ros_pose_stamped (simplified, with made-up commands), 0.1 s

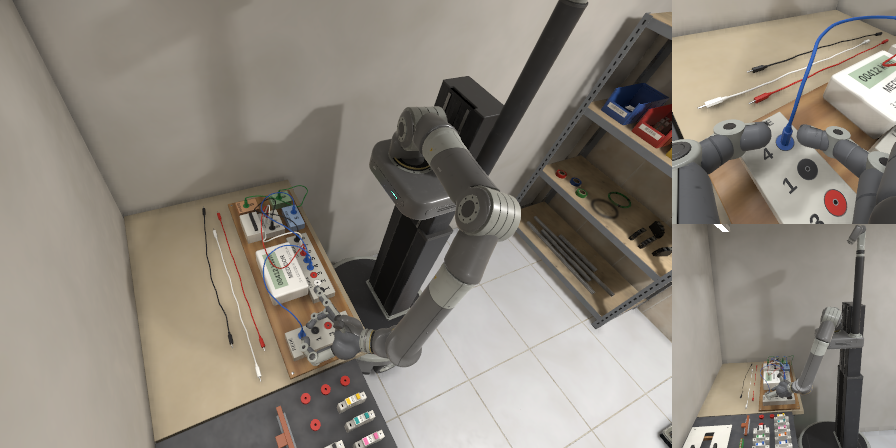R 509 287 947, 68 -60 -42, -64 -77 7, 24, tips 0 -24 158, 30 122 159, 0 23 160, -30 124 158. Base. Camera 711 672 1952, -34 -55 -76, -90 41 11
pose: {position: {x: 0.5092, y: 0.2874, z: 0.9466}, orientation: {x: 0.800, y: -0.270, z: 0.494, w: 0.210}}
gripper: {position: 0.0236}
thumb: {thumb_x: 0.0000, thumb_y: -0.0244, thumb_z: 0.1576}
index: {index_x: 0.0303, index_y: 0.1221, index_z: 0.1594}
middle: {middle_x: 0.0000, middle_y: 0.0225, middle_z: 0.1601}
ring: {ring_x: -0.0303, ring_y: 0.1239, ring_z: 0.1578}
base: {forward: 0.0000, left: 0.0000, turn_left: 0.000}

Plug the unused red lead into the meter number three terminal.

pose: {position: {x: 0.4979, y: 0.3169, z: 0.9735}, orientation: {x: 0.799, y: -0.270, z: 0.494, w: 0.210}}
gripper: {position: 0.0246}
thumb: {thumb_x: 0.0000, thumb_y: -0.0252, thumb_z: 0.1581}
index: {index_x: 0.0303, index_y: 0.1250, index_z: 0.1568}
middle: {middle_x: 0.0000, middle_y: 0.0225, middle_z: 0.1596}
ring: {ring_x: -0.0303, ring_y: 0.1252, ring_z: 0.1572}
base: {forward: 0.0001, left: 0.0000, turn_left: -0.001}
